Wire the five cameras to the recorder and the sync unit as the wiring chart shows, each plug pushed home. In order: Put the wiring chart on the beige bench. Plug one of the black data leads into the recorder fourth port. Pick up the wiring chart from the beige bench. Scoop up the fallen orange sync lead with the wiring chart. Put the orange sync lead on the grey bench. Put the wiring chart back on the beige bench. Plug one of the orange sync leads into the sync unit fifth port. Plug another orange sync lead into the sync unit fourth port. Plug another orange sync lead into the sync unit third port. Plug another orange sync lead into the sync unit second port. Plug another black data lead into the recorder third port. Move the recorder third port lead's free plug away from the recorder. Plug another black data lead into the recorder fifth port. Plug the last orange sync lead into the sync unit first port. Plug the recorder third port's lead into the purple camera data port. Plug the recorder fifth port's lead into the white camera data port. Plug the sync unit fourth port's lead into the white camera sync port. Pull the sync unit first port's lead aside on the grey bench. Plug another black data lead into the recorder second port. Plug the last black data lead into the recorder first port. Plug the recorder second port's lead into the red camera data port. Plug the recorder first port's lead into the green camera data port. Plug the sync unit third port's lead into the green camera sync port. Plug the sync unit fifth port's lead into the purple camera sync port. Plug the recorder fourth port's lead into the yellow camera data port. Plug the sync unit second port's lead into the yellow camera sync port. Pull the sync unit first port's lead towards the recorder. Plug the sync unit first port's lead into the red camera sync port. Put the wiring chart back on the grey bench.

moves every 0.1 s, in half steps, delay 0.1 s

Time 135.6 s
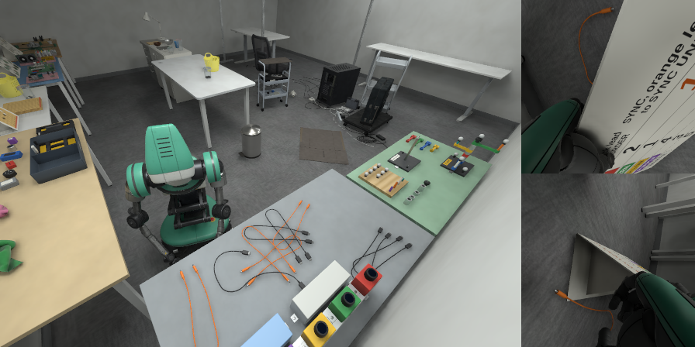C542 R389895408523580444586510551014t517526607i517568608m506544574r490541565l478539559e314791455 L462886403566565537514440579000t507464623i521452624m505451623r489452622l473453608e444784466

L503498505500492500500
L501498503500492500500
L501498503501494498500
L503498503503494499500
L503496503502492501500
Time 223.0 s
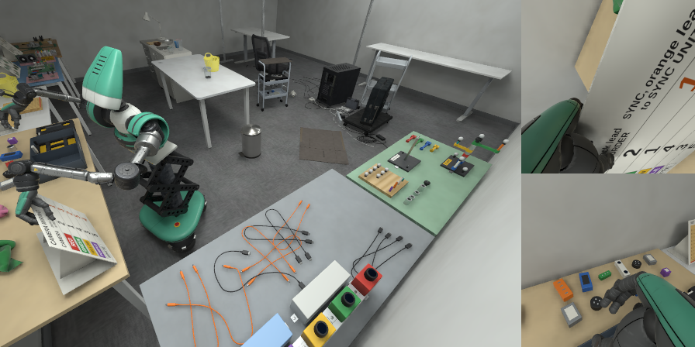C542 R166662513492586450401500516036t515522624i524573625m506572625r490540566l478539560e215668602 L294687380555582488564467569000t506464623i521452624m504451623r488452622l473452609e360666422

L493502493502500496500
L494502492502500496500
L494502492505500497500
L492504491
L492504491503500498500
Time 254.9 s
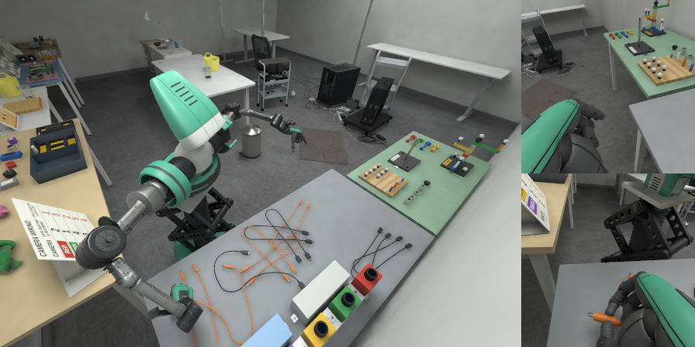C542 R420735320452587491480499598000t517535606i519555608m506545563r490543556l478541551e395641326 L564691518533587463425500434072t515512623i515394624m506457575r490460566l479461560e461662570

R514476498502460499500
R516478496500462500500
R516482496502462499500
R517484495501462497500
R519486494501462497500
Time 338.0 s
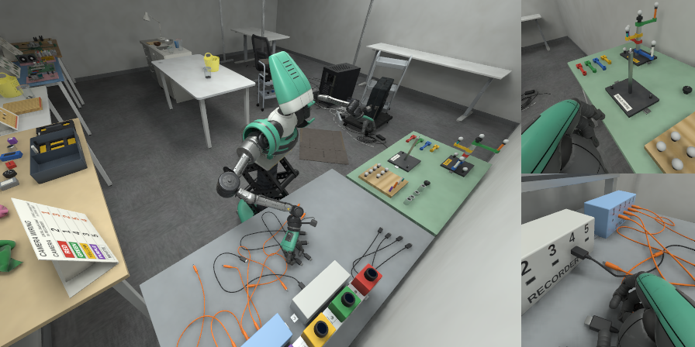C542 R547740364536587466431500427017t517525607i517569608m506543574r490540566l479539559e469672416 L684691558522587456411500455072t515512623i515394624m506457575r490460566l479461560e598662635

R501508494
R502510496
R502512496
R500512497
R499512498
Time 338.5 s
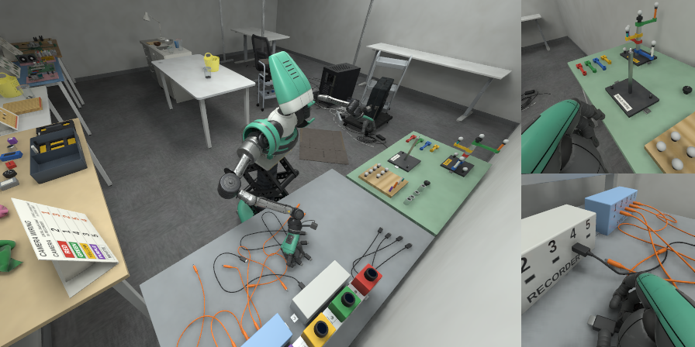C542 R548742363536587466431501428017t517525607i517569608m506543574r490540566l479539559e470674416 L684691558522587456411500455072t515512623i515394624m506457575r490460566l479461560e598662635

R500512500
R501512502
R500512500
R500512500
R500500500
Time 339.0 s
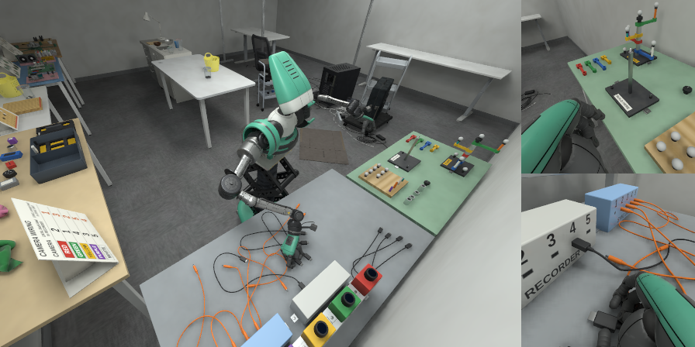C542 R548745363536587466431501428016t517525606i517569607m506543574r490540566l479539559e470676416 L684691558522587456411500455072t515512623i515394624m506457575r490460566l479461560e598662635

hold
R499498498t499499500
hold
hold
hold
Rt501504500i501496500
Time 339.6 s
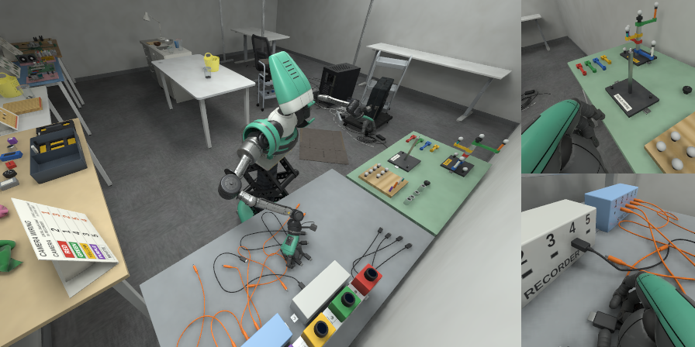C542 R548745363536587466431501428017t517524606i517569608m506543574r490540566l479539559e470675416 L684691558522587456411500455072t515512623i515394624m506457575r490460566l479461560e598662635

Rt501505500i501495500
hold
Rt500503500i500495500
Ri500495500
Rt500502500i500495500
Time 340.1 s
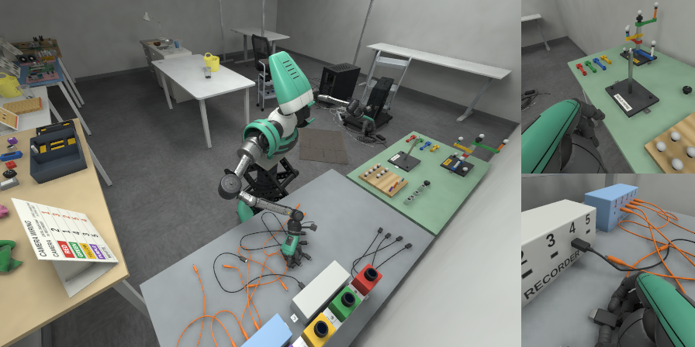C542 R548745363536587466431501428010t517529606i518564608m506543574r490540566l479539559e470675416 L684691558522587456411500455072t515512623i515394624m506457575r490460566l479461560e598662635

Rt500503500i500495500
R500502500t500499500i500499500
Rt501503498i501496498m500500499r500500499l500500499
R500504500t501506497i501493496m500500497r500500497l500500497
R500506500
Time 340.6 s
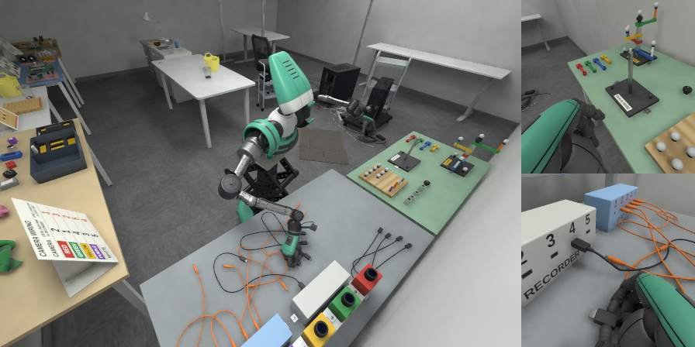C542 R548745363536587466431501428007t517530606i518560608m506543574r490540566l479539559e470675416 L684691558522587456411500455072t515512623i515394624m506457575r490460566l479461560e598662635

Rt500506498i501493497m500500497r500500497
R500506500500500500500t500507497i501492497m500500497r500500497l501501498
Rm500500497l501501498
Rm500500497r500500497l501501498
Rm500500497r500500497l500500498
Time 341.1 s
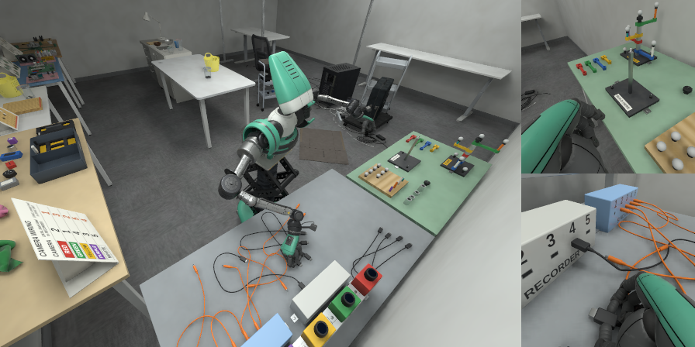C542 R548745363536587465431500428005t518531607i518560608m506543569r490540561l479540555e470676416 L684691558522587455411500455072t515512623i515394624m506457575r490460566l479461560e598662635

R500504500
Rm500500497r500501497l500500498
hold
hold
R500490500t500508496i502491495m500501498r499501499l500501499
R499476498t500509495i502489494
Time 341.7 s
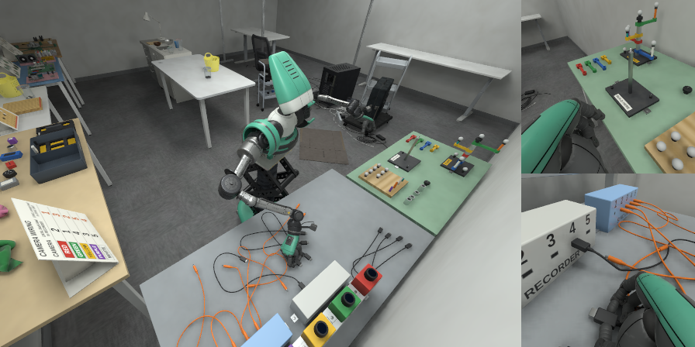C542 R548745363536587465431500428005t518532607i518560608m506543564r490541557l479541552e470676416 L684691558522587456411500455072t515512623i515394624m506457575r490460566l479461560e598662635

R499458498r499501499
R500448500m500501499r500502499
R500436500
R500430500
R500436500
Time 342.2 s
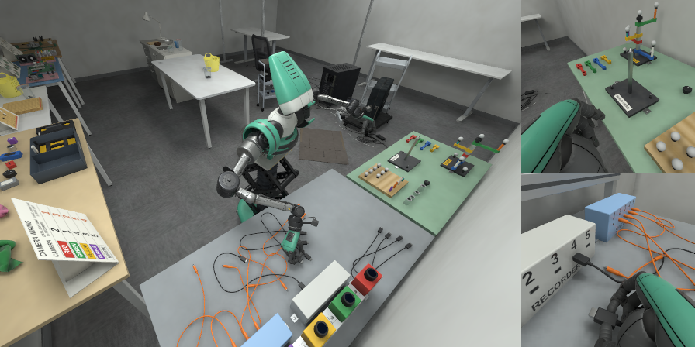C542 R548735363536587466431500428006t518532606i518560608m506545562r490543556l478542551e468671416 L684691558522587456411500455072t515512623i515394624m506457575r490460566l479461560e598662635

R500450500
R500472500
hold
R500498500
hold
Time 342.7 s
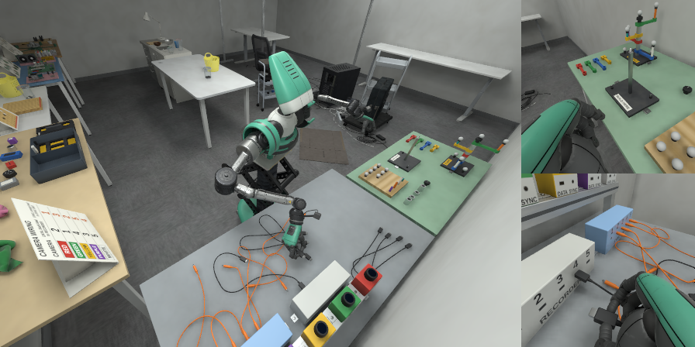C542 R548724363536587466431500428006t518532606i518560608m506545562r490543556l478542551e467667416 L684691558522587456411500455072t515512623i515394624m506457575r490460566l479461560e598662635

hold
R496510488500512500500
R490520475497524500500
R493536465497530500500
R496542462498530501500
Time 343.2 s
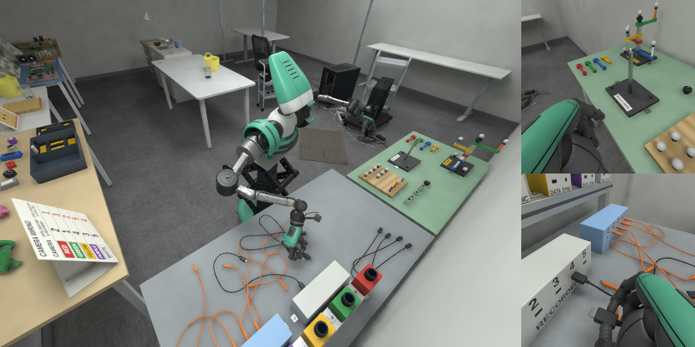C542 R547726361534586463426500433006t518532606i518560608m506545562r490543556l478542551e469670416 L684691558522587456411500455072t515512623i515394624m506457575r490460566l479461560e598662635

R505540464500524500500
R508530468500516500500
R508516481
hold
hold
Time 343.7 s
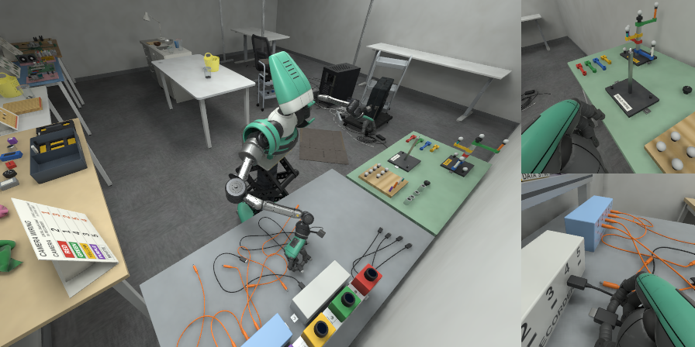C542 R547734352527586457415500447006t518532606i518560608m506545562r490543556l478542551e477680415 L684691558522587456411500455072t515512623i515394624m506457575r490460566l479461560e598662635

hold
R512496483499496498500t501513493i503485491
R525494468499492498500t501514493i503484490
R530494461500490500500t501515493i503483490
R529496465500490500500
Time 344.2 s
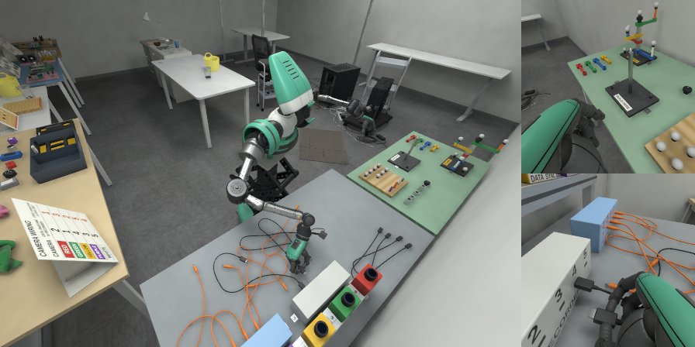C542 R550734349528586457416500445006t518532606i521560608m506545562r490543556l478542551e479681414 L684691558522587456411500455072t515512623i515394624m506457575r490460566l479461560e598662635

R522496473
R515496481e516500495
R508498491498498501500
hold
hold
